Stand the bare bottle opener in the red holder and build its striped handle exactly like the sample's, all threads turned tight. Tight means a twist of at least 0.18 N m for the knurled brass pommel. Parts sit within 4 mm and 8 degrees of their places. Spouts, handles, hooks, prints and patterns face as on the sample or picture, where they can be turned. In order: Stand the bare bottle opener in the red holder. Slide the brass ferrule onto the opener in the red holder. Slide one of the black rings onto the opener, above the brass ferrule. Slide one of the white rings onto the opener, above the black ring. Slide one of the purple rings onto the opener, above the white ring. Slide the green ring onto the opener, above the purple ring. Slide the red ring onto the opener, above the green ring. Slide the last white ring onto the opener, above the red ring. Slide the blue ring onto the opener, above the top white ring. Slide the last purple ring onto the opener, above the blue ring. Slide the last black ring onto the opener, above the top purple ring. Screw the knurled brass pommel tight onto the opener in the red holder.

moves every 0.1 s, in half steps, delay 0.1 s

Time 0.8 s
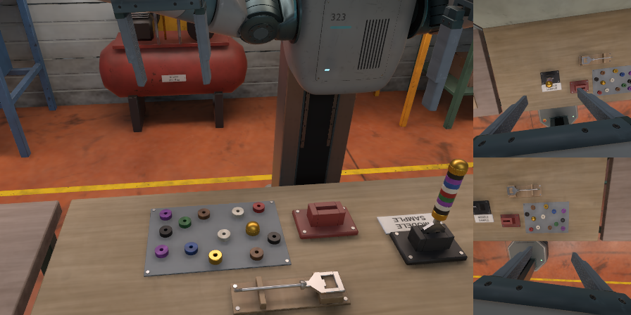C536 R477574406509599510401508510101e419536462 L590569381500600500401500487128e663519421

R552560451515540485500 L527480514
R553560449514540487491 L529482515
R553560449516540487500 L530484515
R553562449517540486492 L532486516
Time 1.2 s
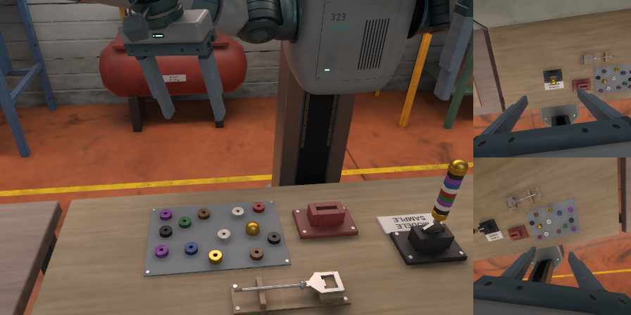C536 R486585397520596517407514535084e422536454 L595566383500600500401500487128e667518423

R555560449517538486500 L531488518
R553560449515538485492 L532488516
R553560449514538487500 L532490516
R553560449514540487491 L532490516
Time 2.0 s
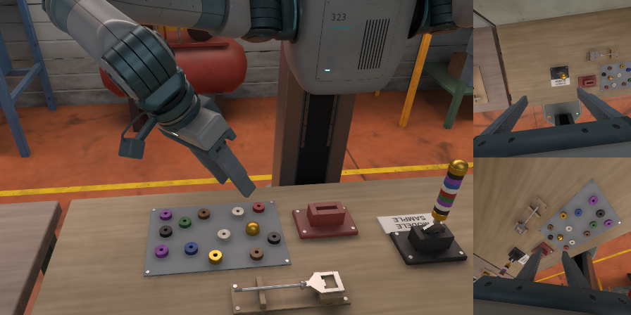C536 R504608377546586521437515576051e430542438 L606563388500600500401500487128e677517428

R552558444516540487500 L530494517
R552558444517540486492 L530496517
R552560444517540486500 L527496514
R552560446515540485492 L525496513
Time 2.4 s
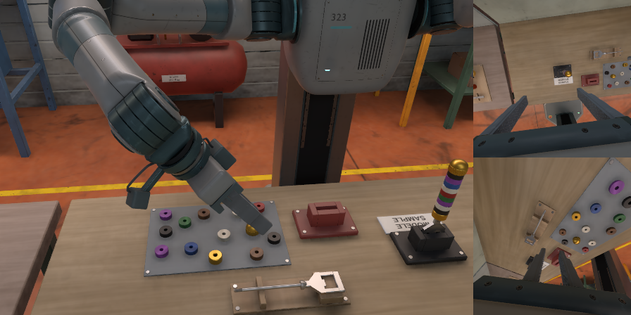C536 R513618367557580518458510590035e434547430 L611563390500600500401500487128e682517431

R550558445514538487500e528536460 L523498512
R547556446514538487497e531534459 L523498512
R541546455514532488500 L521498511
R532536466510524491500 L519498511e514494513
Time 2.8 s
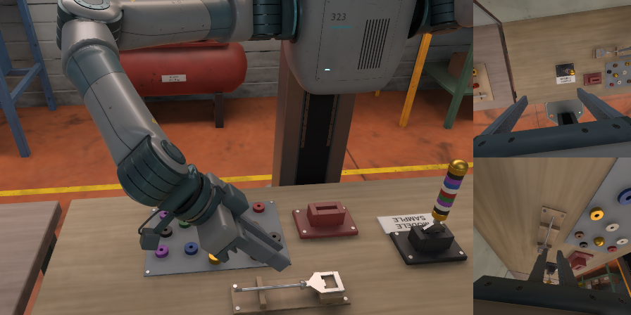C536 R521629357567573511481503598024e439553423 L614562392500600500401500487128e685517433

R519520480504516495500 L513498510e508490512
hold
R503500499 L505498504
hold
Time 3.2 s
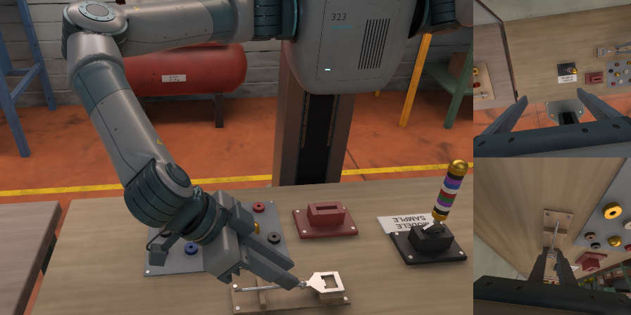C536 R524633353570571507490500599024e441556420 L616562393500600500401500488128e687516435

hold
hold
hold
R503494503 L502498505
R502494505 L504498506
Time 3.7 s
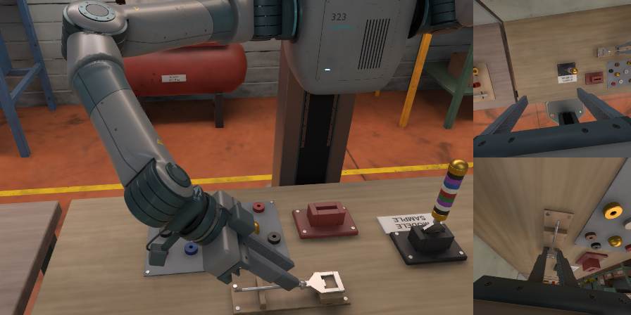C536 R524633353570571507490500599024e441556420 L617562393500600500401500487128e687516435

hold
R503496503
hold
hold
R501512503500500500497 L501498503
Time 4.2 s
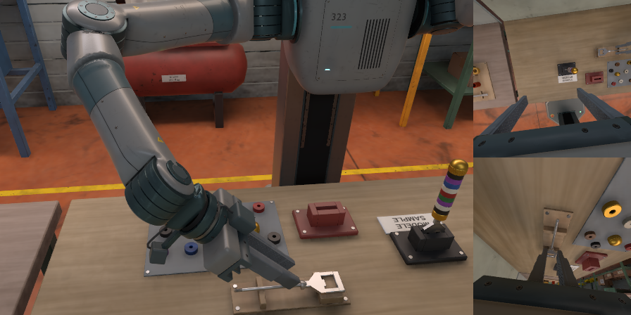C536 R525633354570571507490500599024e441556421 L617562393500600500401500487128e688516435

R500528500500500500493
R500540500
R500540500
R502526501
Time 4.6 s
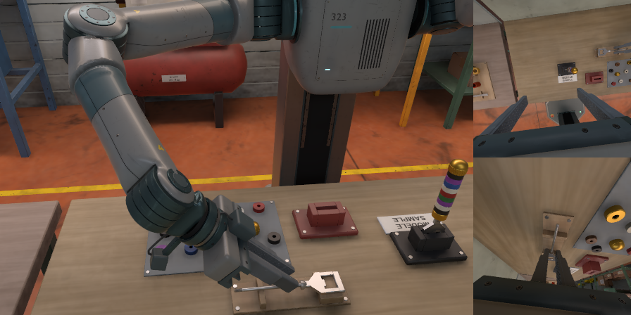C536 R525637353570571507490500599017e441558420 L617562393500600500401500487128e688516435

R501512503
hold
R501498503500500500483
hold
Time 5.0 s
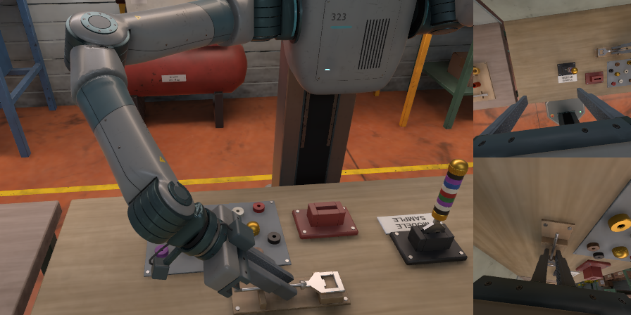C536 R525640353570571507490500599017e441561419 L617562393500600500401500487128e688516435

hold
hold
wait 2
R502490501503502503500
R501480503506506507500
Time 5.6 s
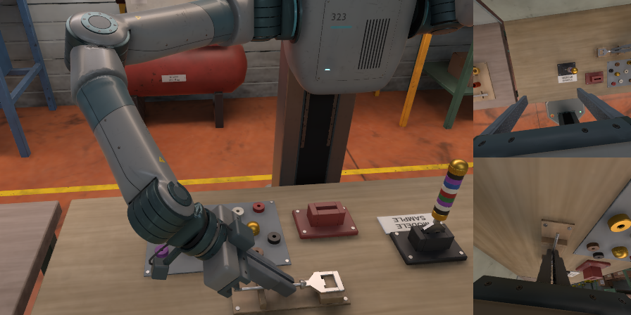C536 R524640353570571507490500599005e442561419 L617562393500600500401500487128e688516435

R501466507512512514500
R505456513517518521500e511460496
R510450522524522526500e512458497
R513454530526524526500e513464495
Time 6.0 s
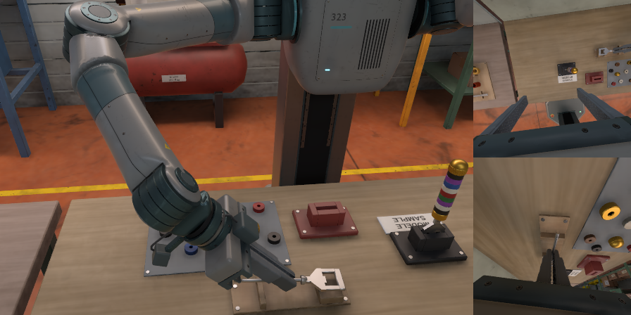C536 R525636354565575508496493600005e442555419 L617562393500600500401500487128e688516435

R515460535526524526500e516464494
R516462538526524526500e519466491
R518464538526526526500e525462487
R518466538526526526500e529466484
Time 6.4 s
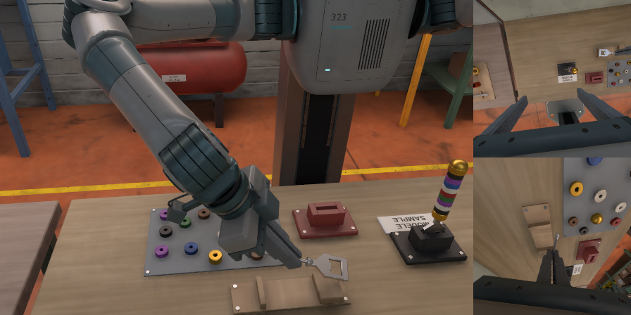C536 R527629359553584511513478597005e444548419 L617562393500600500401500487128e688516435

R518468538525526528500e531468483
R518470538525524528500
R518470538525524528500
R517470540526524526500e542468479
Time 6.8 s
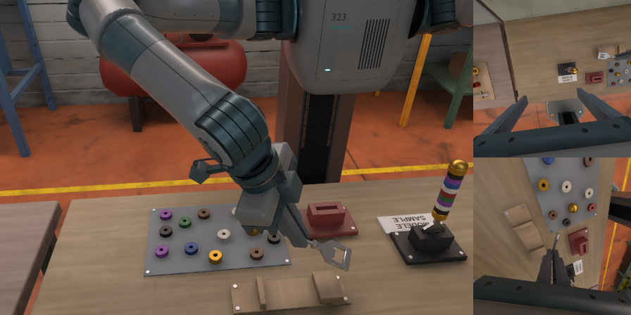C536 R530624366541590517533468589005e449542417 L617562393500600500401500487128e688516435

R517472540526526526500e540478478
R517472540526524526500e543480477
R517474540526524526500e547476477
R518474538525524528500e552474477
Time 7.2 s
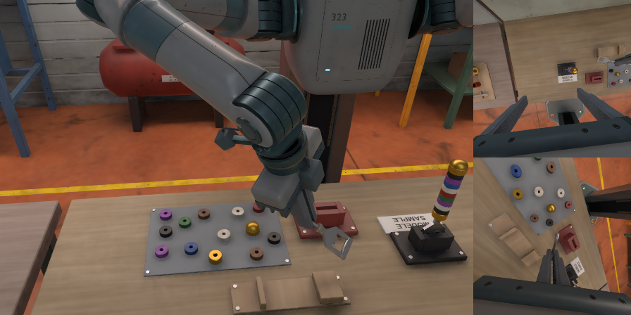C536 R533620372529592526552462577005e456536414 L617562393500600500401500487128e687516435

R518476538525526528500e550482476
R518476538525526528500e546496474
R517476540526524526500
R517478540527524527500
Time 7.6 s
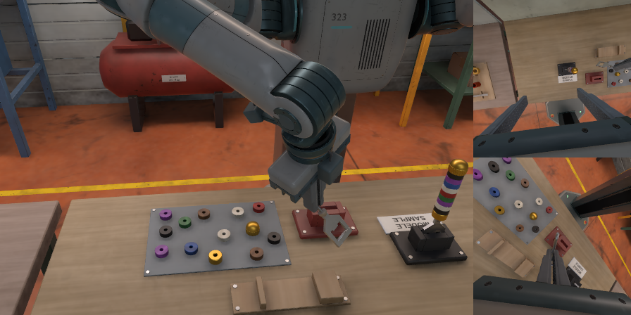C536 R536616379518591537569461561005e463532410 L617562393500600500401500487128e687516435

R517478540526524526500
R518478538525526528500e544500478
R518480538525524528500e538512477
R518480538526524526500
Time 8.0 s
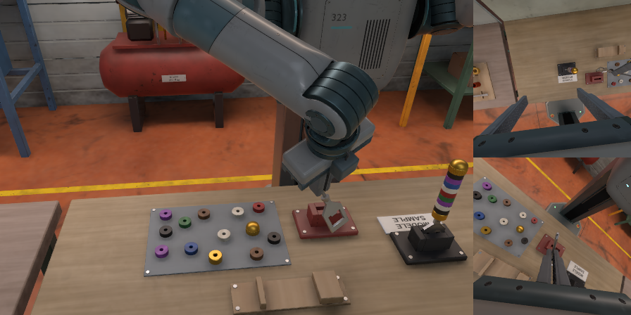C536 R539612385510586549583466543005e471530407 L617562393500600500401500487128e687516435

R518484538526524526500
R519486537526526526500
R517492536526524526500 L501498503
R515496531524522526500
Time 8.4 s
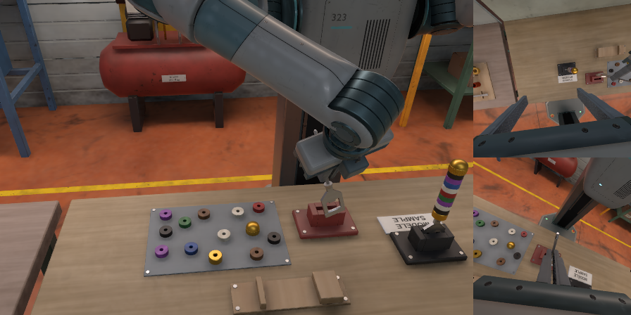C536 R542609392504579561594475525005e477531404 L617562393500600500401500487128e687516435

R511500524519518521500
R508502517513514514500
R504500511
hold
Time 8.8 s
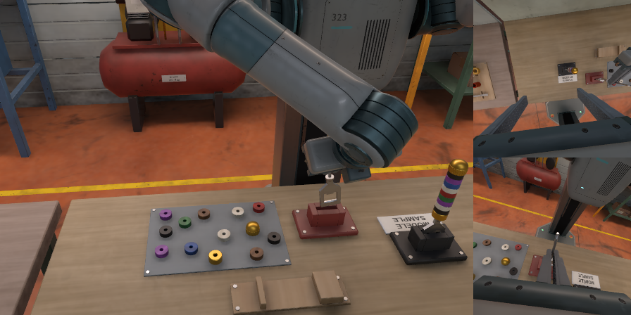C536 R545610396502571571598486511005e483532401 L617562393500600500401500487128e687516435

hold
R501498503500500500500
hold
hold
hold
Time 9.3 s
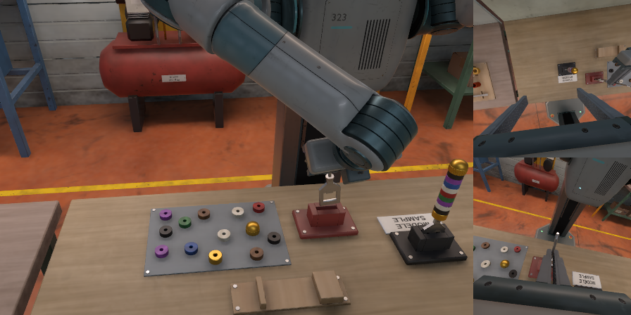C536 R545610397503570571599487510005e483533401 L617562393500600500401500487128e688516435

R499498502
hold
R497498501
hold
R499498502
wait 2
R501500503
R498504504
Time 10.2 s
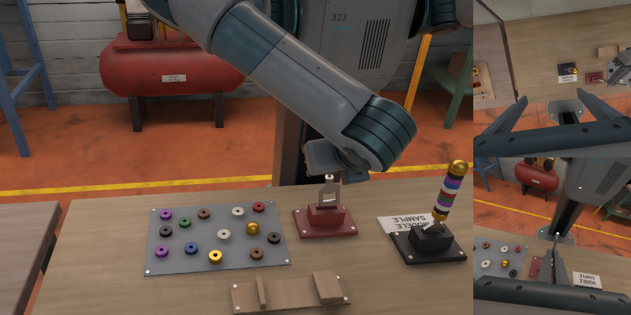C536 R545610396503570571599487510005e483533401 L617562393500600500401500487128e688516435

R498508504
R495510502
R493510501
R493508501
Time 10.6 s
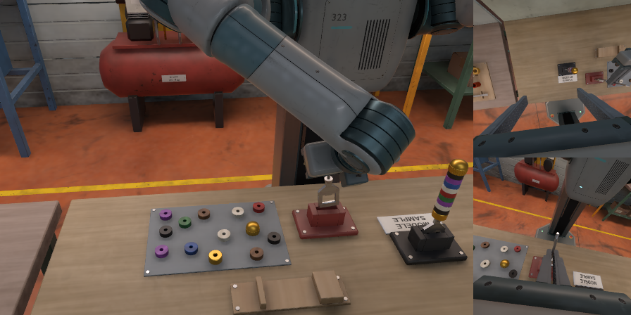C536 R544611397502570571599487510005e482533401 L617562393500600500401500487128e688516435

R499506502498500504500
R506504502499500508500
R507504503497500512500
R509504504499500513500
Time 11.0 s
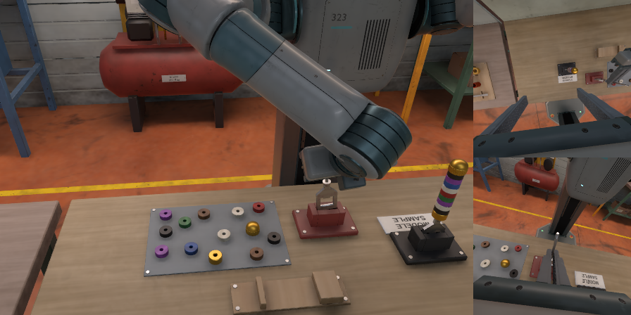C536 R544613397502570571599488510005e483534401 L617562393500600500401500487128e688516435

R509504504499500513500
R509504504500500511500e524512489
R507506503498500510500e516520487
R507508503499500508500e512524488
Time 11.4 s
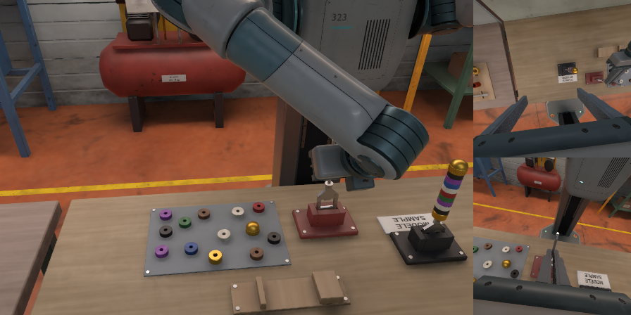C536 R546614397496571570599496510005e487533400 L617562393500600500401500487128e688516435

R504510502e511520490
R502510501e509514493
R501512503
R501512503
